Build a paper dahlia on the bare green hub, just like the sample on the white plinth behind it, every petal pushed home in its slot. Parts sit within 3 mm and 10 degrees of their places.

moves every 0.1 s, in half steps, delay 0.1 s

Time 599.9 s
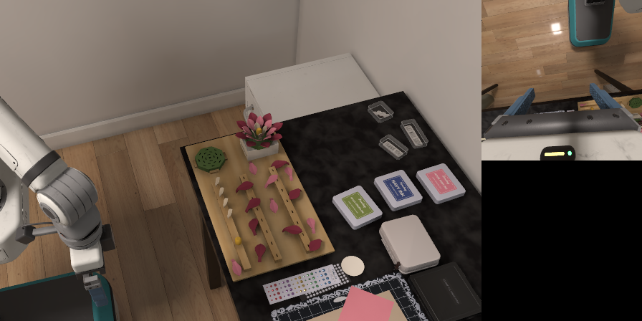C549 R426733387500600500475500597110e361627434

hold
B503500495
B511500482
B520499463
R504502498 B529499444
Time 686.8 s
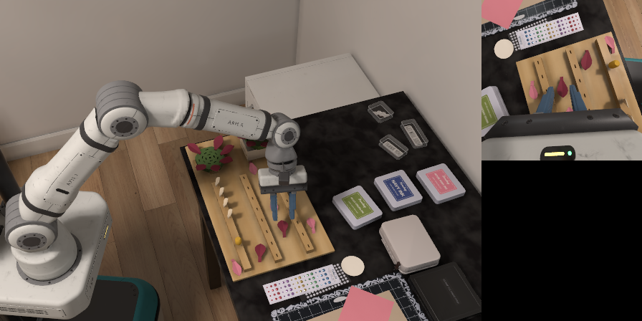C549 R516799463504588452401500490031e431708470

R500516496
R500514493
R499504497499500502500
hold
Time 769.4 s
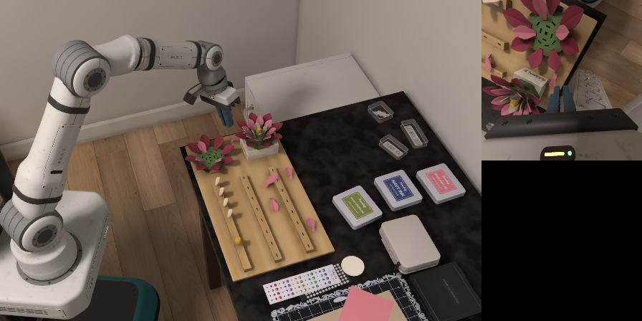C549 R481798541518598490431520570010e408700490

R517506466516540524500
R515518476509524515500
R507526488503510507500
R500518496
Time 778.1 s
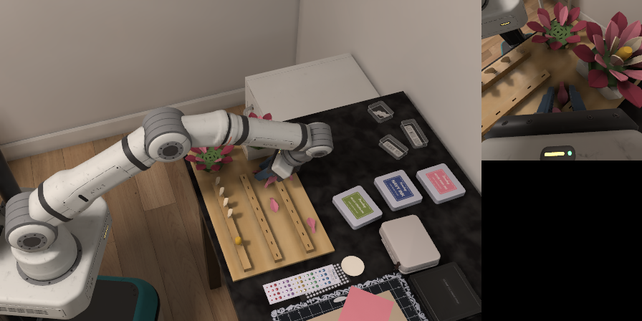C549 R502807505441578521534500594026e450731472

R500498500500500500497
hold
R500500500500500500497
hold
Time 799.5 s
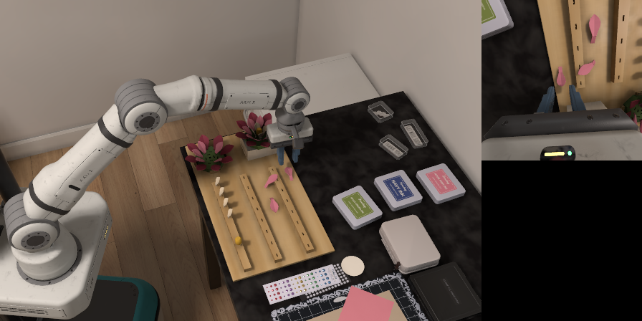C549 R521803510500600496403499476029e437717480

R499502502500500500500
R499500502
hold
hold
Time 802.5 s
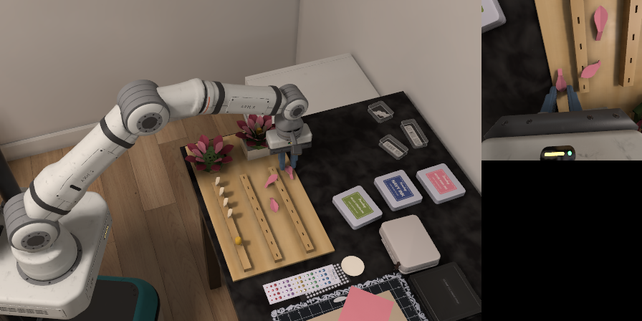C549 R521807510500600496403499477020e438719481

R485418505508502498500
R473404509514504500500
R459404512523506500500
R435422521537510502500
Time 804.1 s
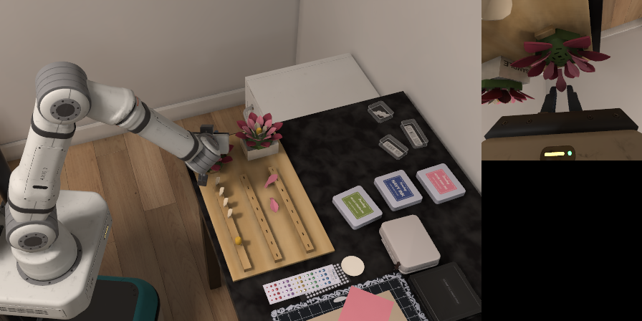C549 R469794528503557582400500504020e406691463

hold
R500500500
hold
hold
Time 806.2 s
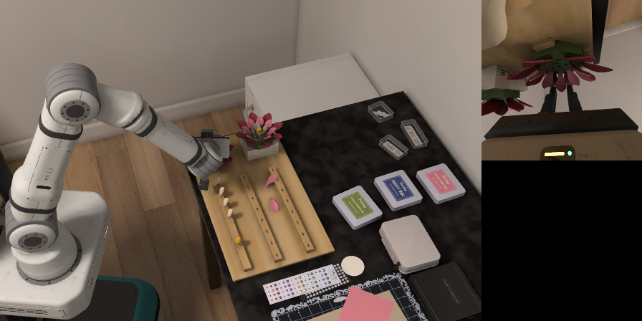C549 R469797529501557582400499502020e410693464

R500504500
R500504500
hold
R500500500498500499503
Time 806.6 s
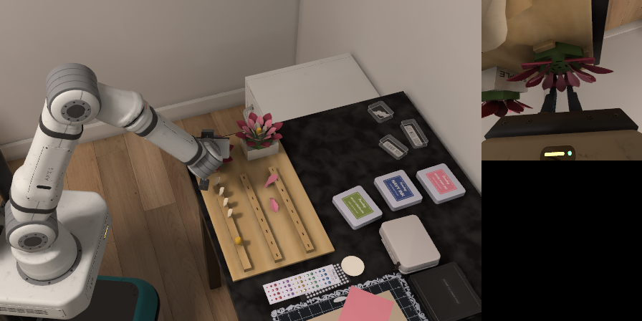C549 R469798529501558582400498502020e410693464

hold
R498498499
R499496494
R501494491
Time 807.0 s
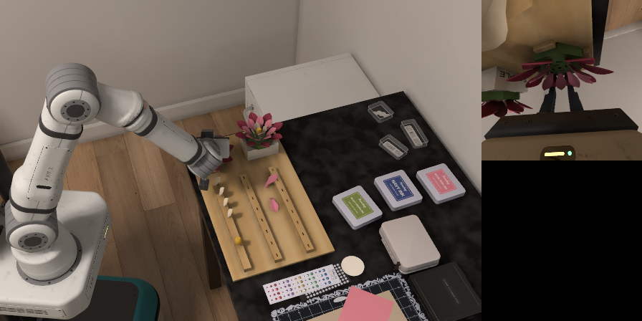C549 R469798528501558581400499502023e409692464

R500496493
hold
hold
R500500500500500500497
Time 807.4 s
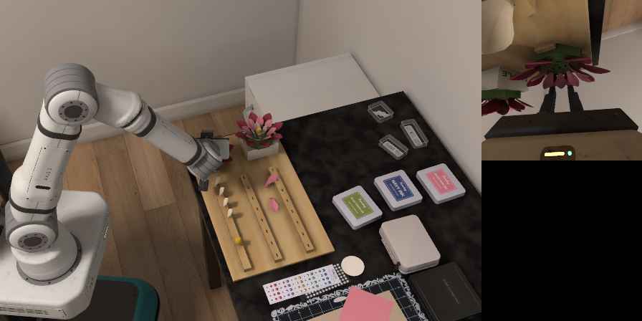C549 R469797527501558581400499502023e409692463

hold
hold
R500500500500500500497
hold
R500498500500500500497
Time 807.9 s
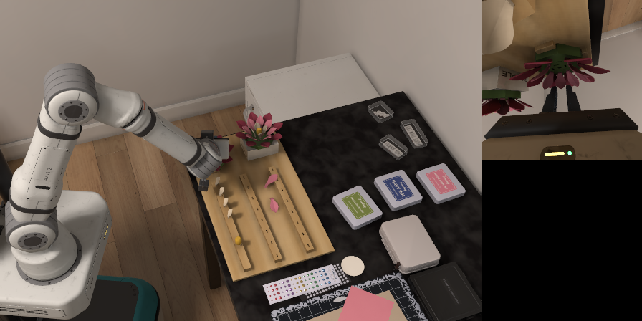C549 R469797527501558581400499502017e409692464

hold
R500500500500500500497
hold
R500500500500500500497
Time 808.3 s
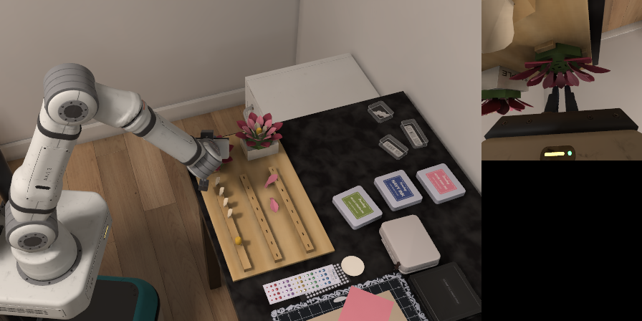C549 R469797527501558581400499502011e409692463

hold
R500500500500500500497
hold
hold
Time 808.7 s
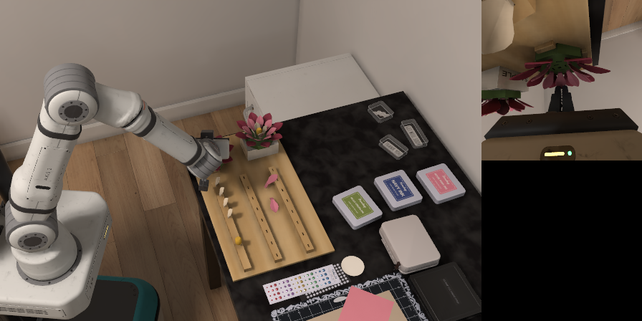C549 R469797527501558581400499502000e409692464

hold
R500504500
R500508500
R500508500
R500506500
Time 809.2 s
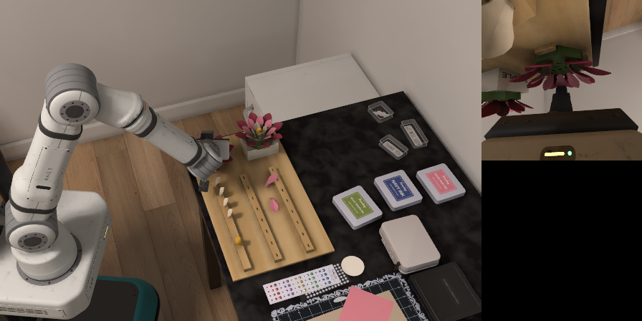C549 R469798527501558581400499502000e410693464

hold
hold
hold
R500484496499500502500
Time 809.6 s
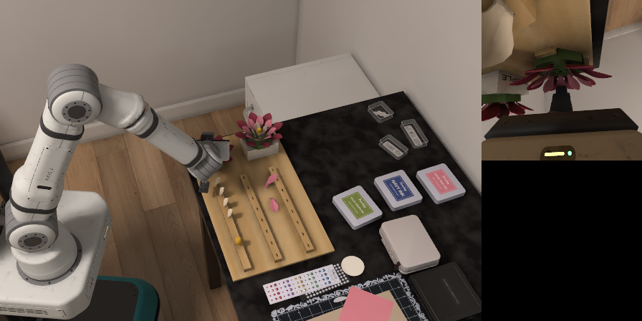C549 R469799527501558581400499502000e410693464

R501468487495502504529
R504462455486508510500
R511468426475514517500
R528476414463522524500
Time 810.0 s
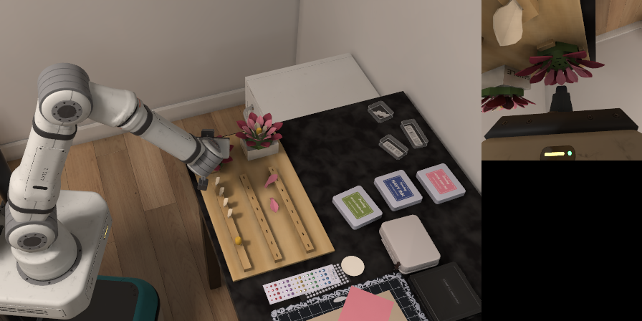C549 R470793521500564577400493506003e403689460

R547482414454528528500
R565490423450534527500
R576498435446538525500
R583504451446540523500
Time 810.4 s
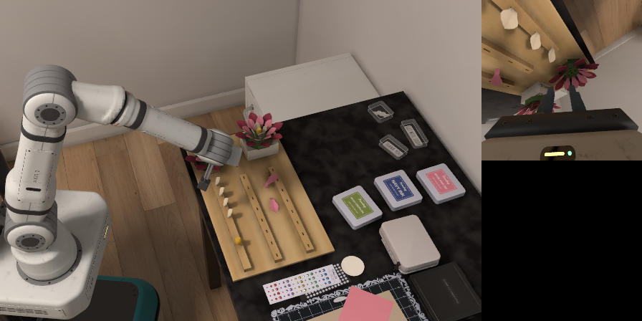C549 R478789505500583556406481528029e402689458

R589508464446540518500
R599514482449540513500
R603520501452538508500
R589528516462532504500
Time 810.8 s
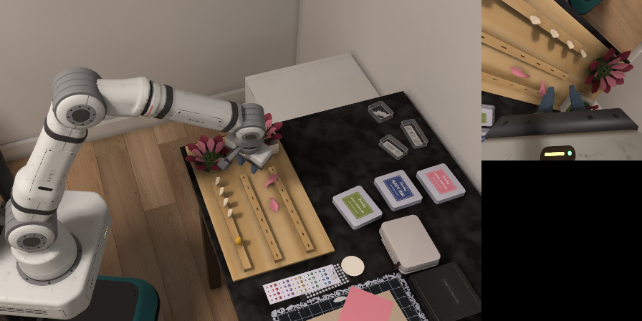C549 R500791497498599517424488564029e420699467

R571530523471524501500
R542530519483514501500
R518528509493506500500
R503518502
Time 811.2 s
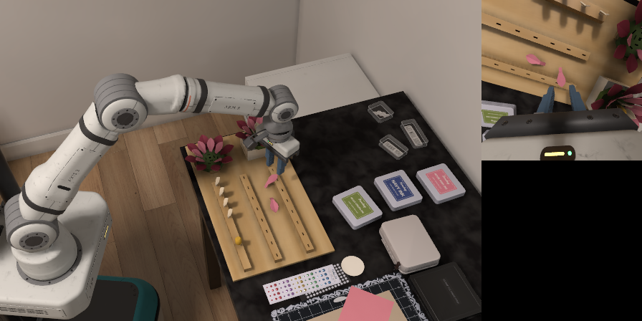C549 R513798500497600499435499576029e431709473

hold
hold
hold
hold
hold
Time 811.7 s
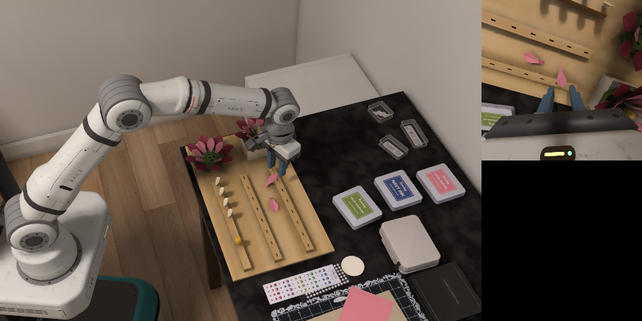C549 R513799500497600499435499576029e431709474

hold
R500510500500498500500
R500522500
R500526500500498500500
R500520500
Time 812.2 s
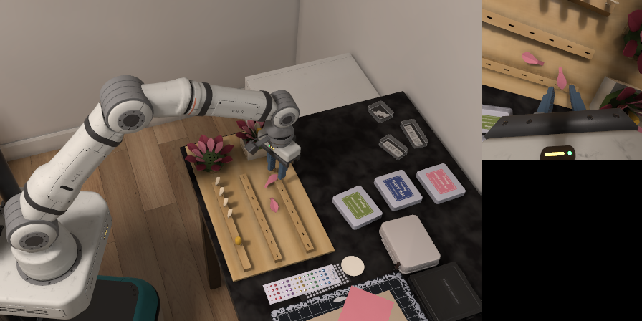C549 R513803500497600499434499575029e432710474

R498512499
R500510500
hold
hold
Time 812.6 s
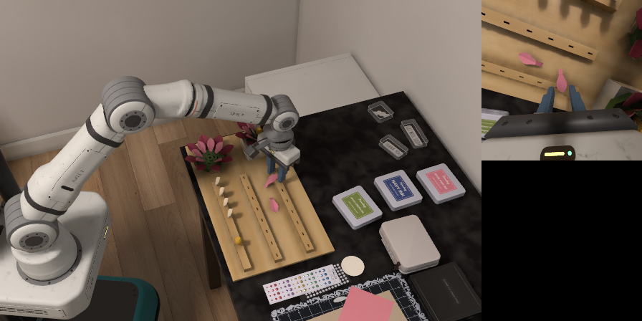C549 R513805500497600499434499575029e432710474

R498498499500500500497
hold
R500500500
hold
hold
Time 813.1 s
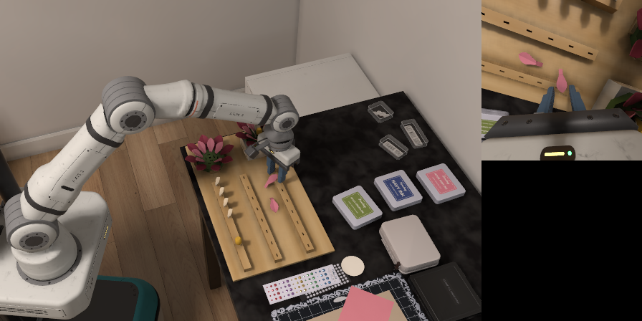C549 R513805500497600499434499575028e433710474

R500500500500500500497
R500500500500500500497
hold
R498498499500500500497
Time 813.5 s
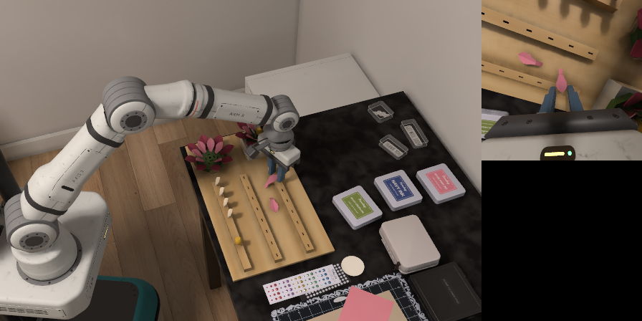C549 R513805500497600499434499575023e433710474

hold
R500500500500500500497
hold
R500500500500500500497
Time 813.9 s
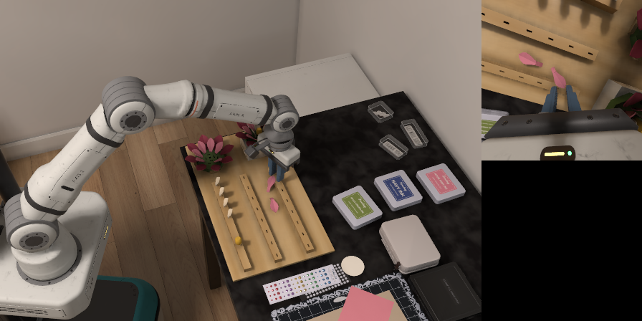C549 R513805500497600499434499575018e433710474

hold
hold
hold
R500484500
R497472501499496494500
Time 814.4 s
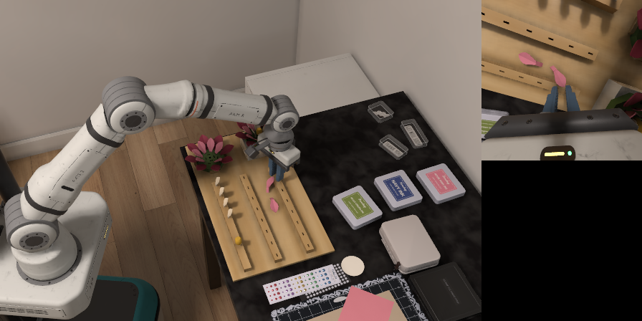C549 R513805500497600499434499575015e433710474

R491472499496484483503
R483478497493472474515
R479480496488466466500
R479482496486464463500
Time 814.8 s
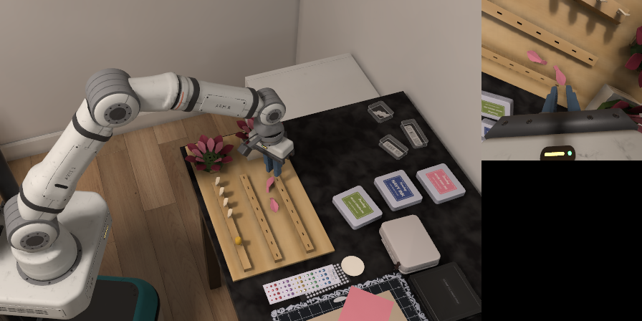C549 R511800500512599495424512564021e425704473

R483488497485466467500
R488496497487474475500
R497510498492486486500
R503518499497494493500
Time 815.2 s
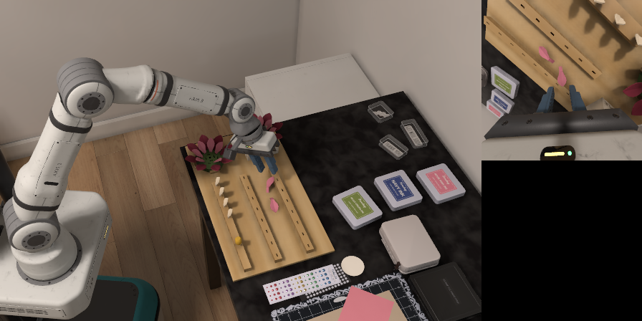C549 R508798499535593491417535544030e413696472

R504514500
R500504500
hold
hold
